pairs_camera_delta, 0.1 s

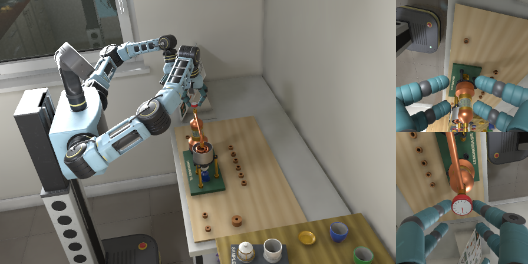R -14 -130 1577, 8 71 70, -100 5 7, 24, tips 20 -20 131, 19 21 131, -19 28 131, -19 -29 131. L -98 -193 1778, 18 95 26, 95 -24 22, 28, tips 19 22 109, 19 -22 109, -19 -22 109, -19 22 109. Base. Camera 1110, -8 -82 -57

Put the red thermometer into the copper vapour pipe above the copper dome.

R: position x=+0 y=+4 z=+2 rotation rx=+0.3 ry=-1.6 rz=-2.1 grip=-15 thumb thumb_x=+0 thumb_y=+4 thumb_z=-1 index index_x=+0 index_y=-7 index_z=-2 middle middle_x=+0 middle_y=+0 middle_z=+0 ring ring_x=+0 ring_y=+0 ring_z=+0 | L: position x=+0 y=+0 z=+0 thumb thumb_x=+0 thumb_y=+0 thumb_z=+0 index index_x=+0 index_y=-1 index_z=+0 middle middle_x=+0 middle_y=-1 middle_z=+0 ring ring_x=+0 ring_y=+1 ring_z=+0 | base forward=+0 left=+0 turn_left=+0.0
